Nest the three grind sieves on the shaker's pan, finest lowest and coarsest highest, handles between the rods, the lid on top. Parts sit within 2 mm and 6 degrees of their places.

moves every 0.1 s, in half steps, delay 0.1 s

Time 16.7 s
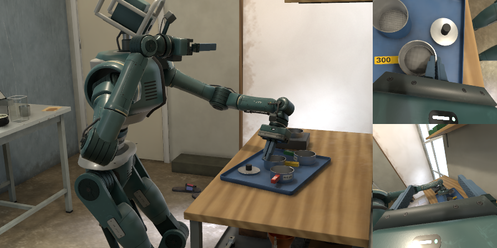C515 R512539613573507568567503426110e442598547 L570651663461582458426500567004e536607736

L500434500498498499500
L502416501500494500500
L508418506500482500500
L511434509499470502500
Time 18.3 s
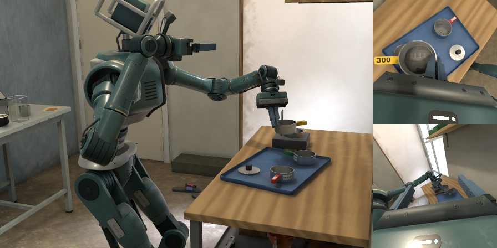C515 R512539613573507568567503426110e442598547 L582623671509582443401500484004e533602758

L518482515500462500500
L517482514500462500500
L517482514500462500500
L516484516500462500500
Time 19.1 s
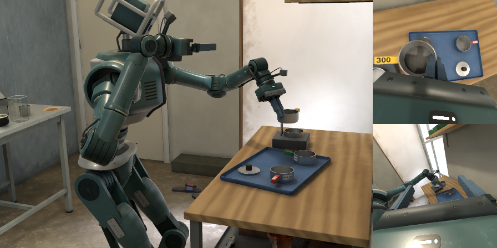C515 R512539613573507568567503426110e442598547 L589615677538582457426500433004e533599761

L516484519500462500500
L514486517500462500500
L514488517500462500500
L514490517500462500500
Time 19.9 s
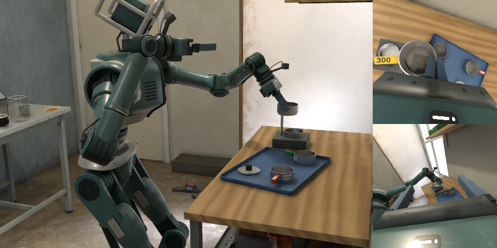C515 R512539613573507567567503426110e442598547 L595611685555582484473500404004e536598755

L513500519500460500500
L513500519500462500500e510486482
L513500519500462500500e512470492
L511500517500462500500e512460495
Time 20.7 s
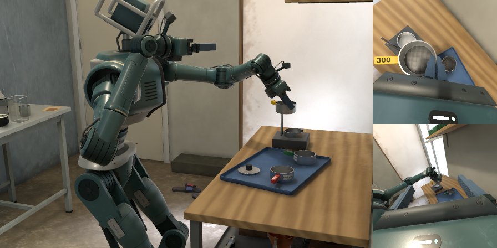C515 R512539613573507567567503426110e442598547 L601612694554582519533499406004e540586750

L510500519500462500500e510456482
L510500519500462500500e508468478
L509500518500462500500e507472477
L507502516500462500500e506474474
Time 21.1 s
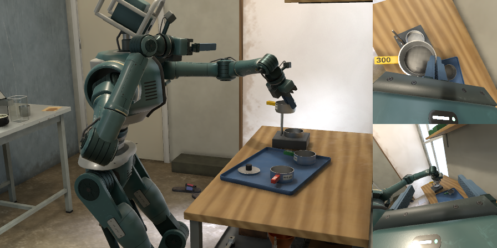C515 R512539613573507567567503426110e442598547 L603612697548582531555499417004e542578746

L509500518500462500500e505472475
L507500516499462502500e505478473
L507502516499464502500e503488471
L506502515502468501500e504490474
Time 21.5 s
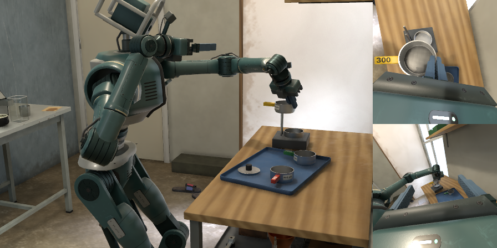C515 R512539613573507567567503426110e442598547 L604612701538582543576499435004e543574740

L504500511502476501500e500486479
L503498505500484500500e499488489
hold
hold
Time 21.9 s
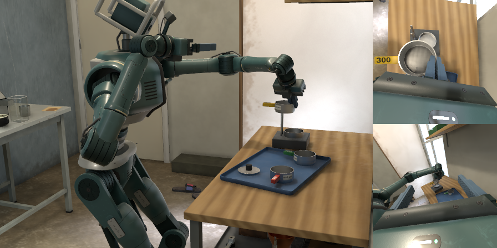C515 R512539613573507568567503426110e442598547 L605612703532582548584499446004e543572737

hold
hold
L508502512
L518502525
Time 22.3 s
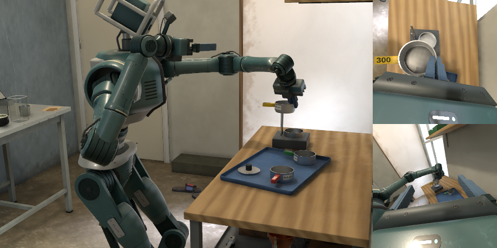C515 R512539613573507568567503426110e442598547 L606612704532582548584499445004e543572737

L531502544
L542502556
L548504564
L548506564500502500500
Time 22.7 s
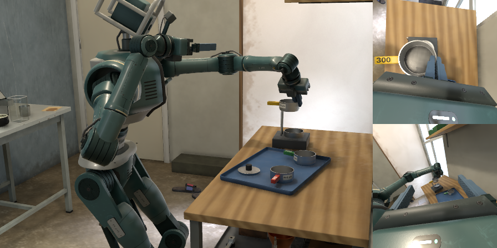C515 R512539613573507568567503426110e442598547 L614613715531582548584500446004e543572741

L537514549
L524524533
L511532517
L505536507
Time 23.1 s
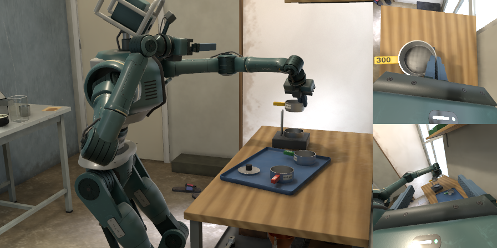C515 R512539613573507567567503426110e442598547 L620617723532582548583500445004e543574743

L500540500
L498546499
L500554500
L502560501
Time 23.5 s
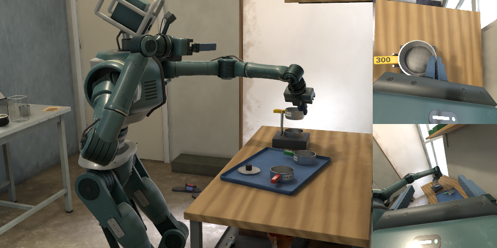C515 R512539613573507567567503426110e442598547 L620627723532582548583500445004e543578743

L500552500
L500538500
L500520500
hold
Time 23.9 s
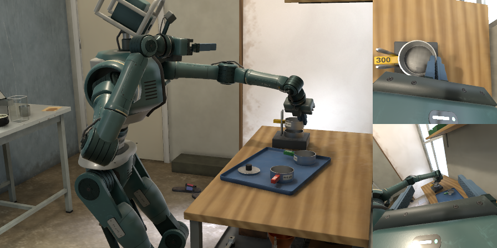C515 R512539613573507567567503426110e442598547 L620636723532582548583500445004e542582742

hold
hold
L500498500501502498500
L497500497
L497502497500502500500
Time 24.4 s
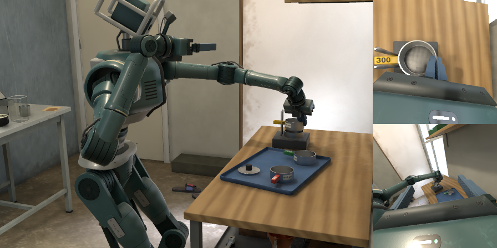C515 R512539613573507568567503426110e442598547 L619636722533581548583499444004e542582742

hold
L500502500
L500506500
L500508500
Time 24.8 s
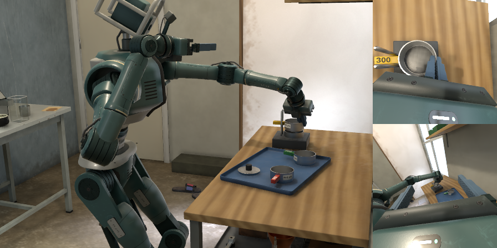C515 R512539613573507568567503426110e442598547 L619637723533582547583499444004e542583743

L500510500
L500510500
L500508500
L499506502
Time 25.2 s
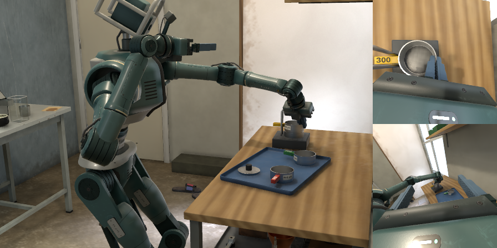C515 R512539613573507568567503426110e442598547 L619639722533582547582499443004e542584742

L499504502
L500504500
L500504500
L500506500
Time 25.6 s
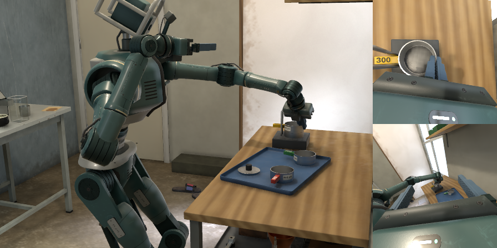C515 R512539613573507568567503426110e442598547 L619640723533582547583499444004e542584742

hold
L500500500
hold
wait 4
L500500500500500500523
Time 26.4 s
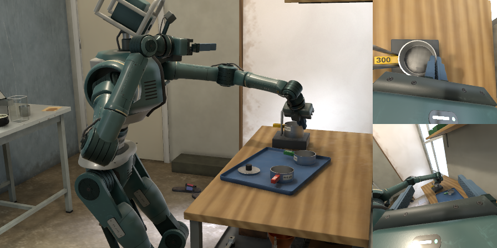C515 R512539613573507568567503426110e442598547 L619640722533582547583499443004e542584742

hold
hold
hold
hold
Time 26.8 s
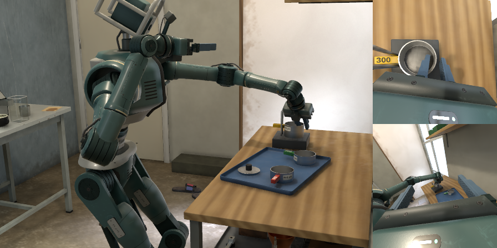C515 R512539613573507568567503426110e442598547 L619640722533582547582499443027e542584742

L498486499
L497468497
L497440495
L495420493500504500500
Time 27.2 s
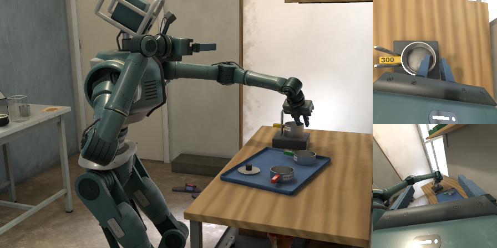C515 R512539613573507568567503426110e442598547 L619631722533582547582499443027e542581743

L490414487500514500500
L484428479500524500516
L481458476503532500500
L482488475503536500500
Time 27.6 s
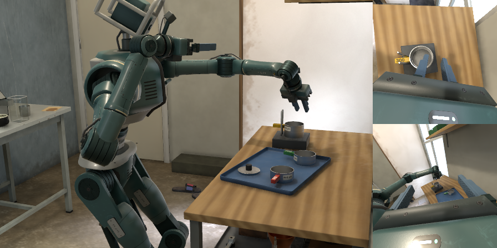C515 R512539613573507568567503426110e442598547 L616618718540581542573499431041e541575749

L482504475500538500500
L482508475500538500500
L482506475500538500500
L482506475500540500500
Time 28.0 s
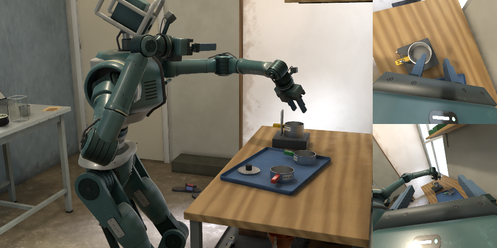C515 R512539613573507568567503426110e442598547 L611620712551581528548500412043e539575757

L481506473500540500500
L481508473501538498500
L481512473501538498500
L481516473500538500500
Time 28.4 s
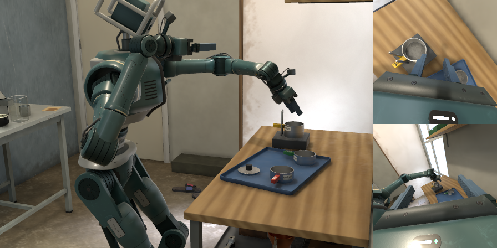C515 R512539613573507568567503426110e442598547 L608621707557581514524500403043e537577763

L479518472500538500500
L478518473500538500500
L478522473500538500500
L478526473500538500500
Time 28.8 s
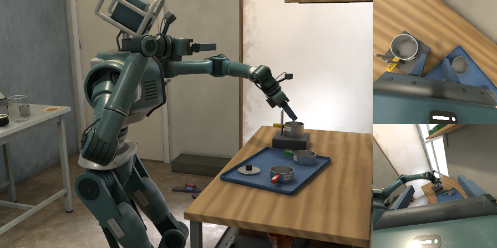C515 R512539613573507568567503426110e442598547 L603625701559581498496500400043e534579768

L478528473501538498500e489506519
L478530473501538498500e489504519
L478530473500538500500
L476532472500538500500
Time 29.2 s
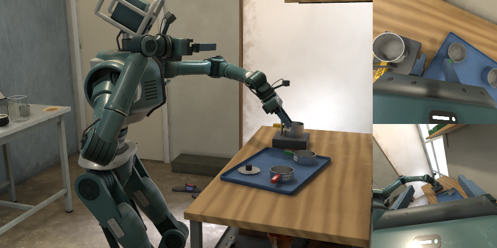C515 R512539613573507568567503426110e442598547 L598632695556581482468501405043e532580772

L476532472498538499500
L477532475498538499500
L477530475500536500500
L478526476500534500500
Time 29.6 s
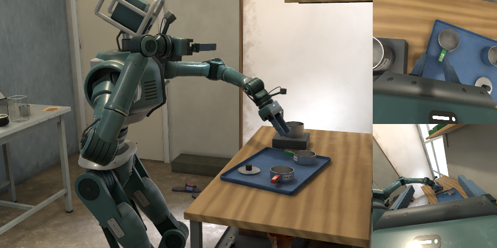C515 R512539613573507568567503426110e442598547 L593638690549580467443500417043e531583774

L484522481500526500500
L491514489500518500500
L494506495
hold
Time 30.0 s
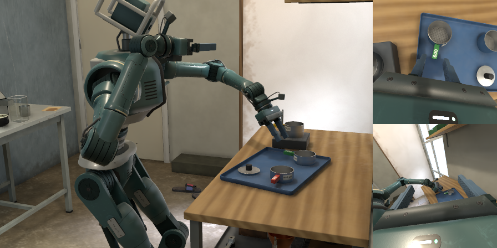C515 R512539613573507568567503426110e442598547 L590641687544580460432500426043e530584774

L498502499500500500500
hold
hold
L504506498
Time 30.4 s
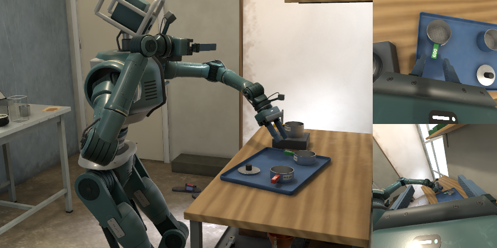C515 R512539613573507568567503426110e442598547 L590642687544580460432500426043e530584774

L508516494
L510530488500502500500
L513538485
L513536488
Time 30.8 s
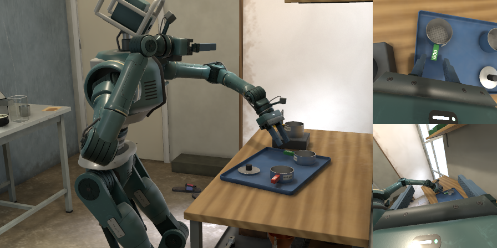C515 R512539613573507568567503426110e442598547 L593648684544580460432500427043e532587771

L509532492e506506487
L507528495
L504524495
L501516498
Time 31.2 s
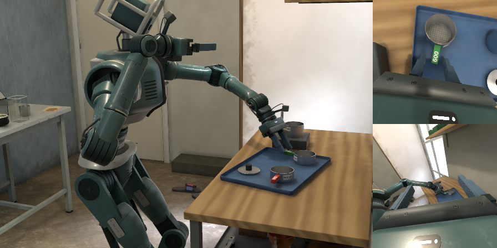C515 R512539613573507567567503426110e442598547 L594653683543580459432500427043e533589768

hold
hold
L500500500500500500460
L500500500500500500460
L500500500500500500460
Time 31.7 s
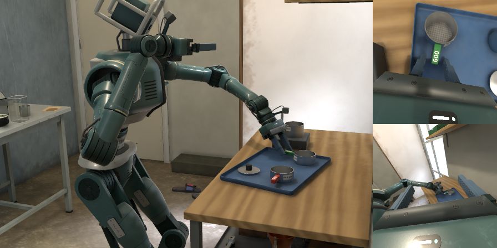C515 R512539613573507568567503426110e442598547 L594654683544580459432500427038e533589768

L500500500500500500467
hold
hold
hold
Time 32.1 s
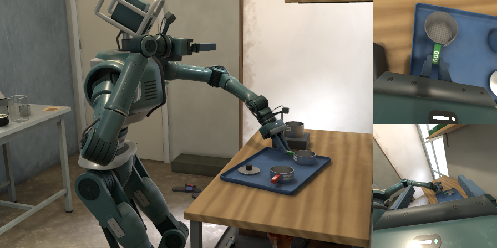C515 R512539613573507568567503426110e442598547 L594654683544580459432500427015e533589768

hold
L500486500
L500468500
L502442501
L499424507
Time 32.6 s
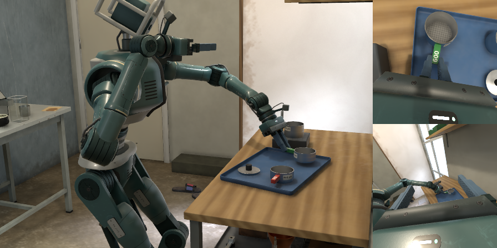C515 R512539613573507568567503426110e442598547 L594648683544580460432500427015e533587769

L502410520500496500500
L504408535500490500500
L507412553500486500500
L508422567500484500500
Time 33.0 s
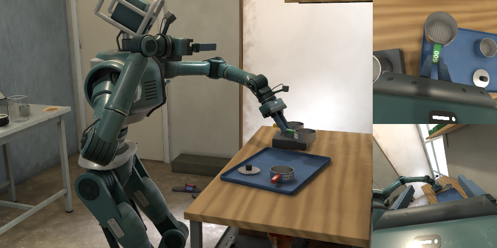C515 R512539613573507568567503426110e442598547 L595627692547581463437501422015e530579775

L511432580500482500500e470466545
L511440586501478498500
L513452593501476498500
L514464595501476498500
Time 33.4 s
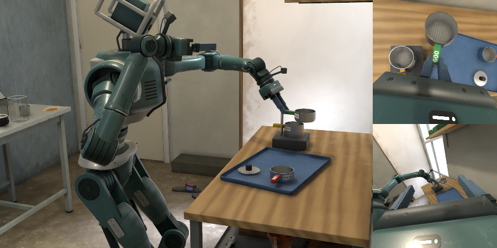C515 R512539613573507568567503426110e442598547 L598616708552580471449502414015e523574784

L514480595500476500500
L513492587500478500500
L510498566501484498500
L506502542501490498500
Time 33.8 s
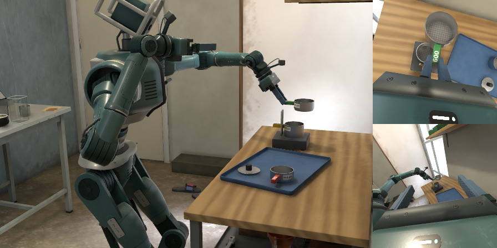C515 R512539613573507568567503426110e442598547 L600613727556580480463502407015e516573791

L502502520
L502500507500498500500
L500500500
hold
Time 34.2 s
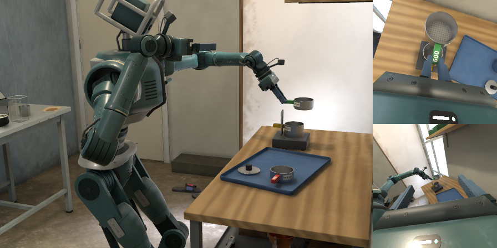C515 R512539613573507568567503426110e442598547 L600614729556580481465502406015e515573792

L497500500
L488502505
L474506512
L465512517
L462520517
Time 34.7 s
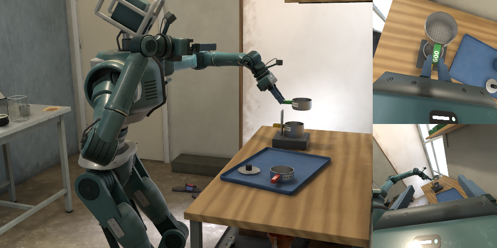C515 R512539613573507568567503426110e442598547 L596615731556580481465502406015e511574795

L474528512
L489536507
L497540503
L500542503
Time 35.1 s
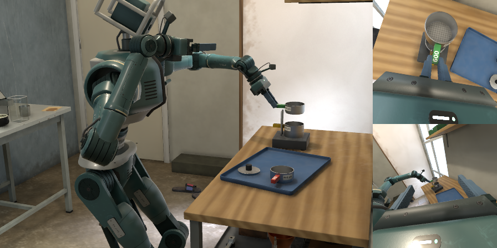C515 R512539613573507568567503426110e442598547 L592622733556581481465502407015e508575797

L502538501e500504500
L502534501e503498500
L502520501e501500498
hold
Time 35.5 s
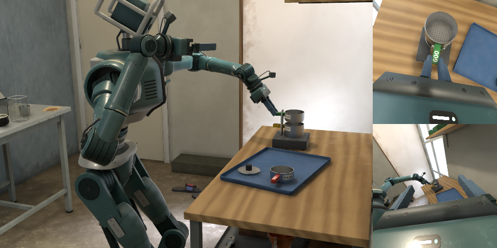C515 R512539613573507568567503426110e442598547 L592629733556580480464502407015e509576797

hold
hold
hold
L500502500
L500506500
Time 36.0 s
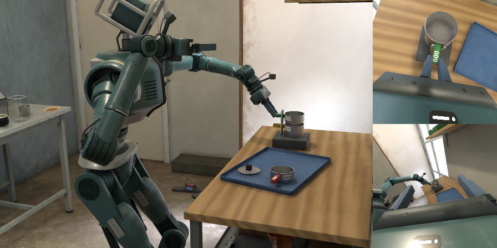C515 R512539613573507568567503426110e442598547 L592629733556580480464502407015e509576797

L500510500500498500500
L500510500
L500508500
L500508500
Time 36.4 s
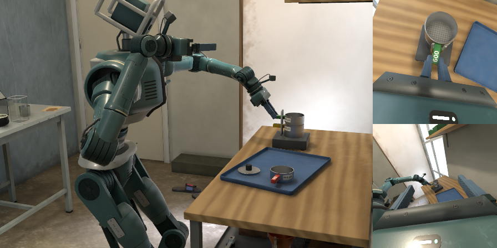C515 R512539613573507568567503426110e442598547 L592631733556581481465502406015e509576797

L500508500
L500506500
L500504500
L500504500
